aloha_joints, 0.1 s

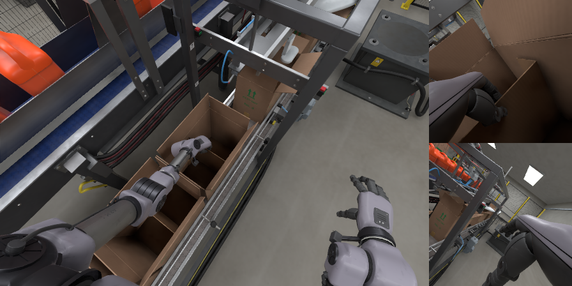R joints -10 13 136 4 -63 10, 460 -301 713, 43 0 -90, 90 0 43, 96, tips 15 -12 123, 26 105 124, 5 106 125, -16 106 122, -40 102 103. L joints 23 3 39 45 -28 -59, 543 234 323, 10 -5 -99, -91 41 -11, 0, tips 15 -41 123, 21 -54 125, 5 -50 125, -11 -47 121, -28 -49 109. Torso joints 589. Base. Head 26 66. Camera 214 26 1289, 37 18 -91, 43 -90 0
[0.394, 0.051, 0.679, 0.788, -0.486, -1.023, 0.00, 0.015, -0.041, 0.123, 0.021, -0.054, 0.125, 0.005, -0.050, 0.125, -0.011, -0.047, 0.121, -0.028, -0.049, 0.109, -0.182, 0.225, 2.370, 0.075, -1.094, 0.181, 1.00, 0.015, -0.012, 0.123, 0.026, 0.105, 0.124, 0.005, 0.106, 0.125, -0.016, 0.106, 0.122, -0.040, 0.102, 0.103, 0.589, 0.000, 0.000, 0.000, 0.450, 1.151]

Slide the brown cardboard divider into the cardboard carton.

[0.421, 0.055, 0.616, 0.840, -0.466, -1.081, 0.00, 0.019, -0.074, 0.105, 0.019, -0.031, 0.113, 0.005, -0.039, 0.118, -0.010, -0.042, 0.119, -0.029, -0.049, 0.109, -0.184, 0.226, 2.371, 0.075, -1.094, 0.182, 1.00, 0.015, -0.012, 0.123, 0.026, 0.105, 0.124, 0.005, 0.106, 0.125, -0.016, 0.106, 0.122, -0.040, 0.102, 0.103, 0.589, 0.000, 0.000, 0.000, 0.451, 1.151]
